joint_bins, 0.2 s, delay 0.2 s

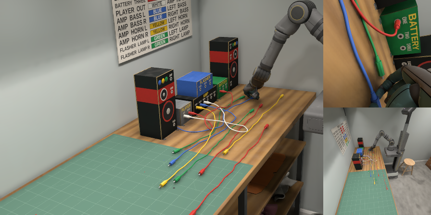R joints 13 44 7 112 65 -37 -76, 501 -161 0, -12 -50 -86, 96 -29 4, 2, tips 14 28 90, 15 48 91, 6 37 57. Torso joints 547. Base. Camera -170 1541 664, 55 -76 -35, -83 -56 -7

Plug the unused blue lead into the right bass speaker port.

127 117 128 131 140 131 116 0 128 126 129 127 130 128 128 128 127 128 128 128 128
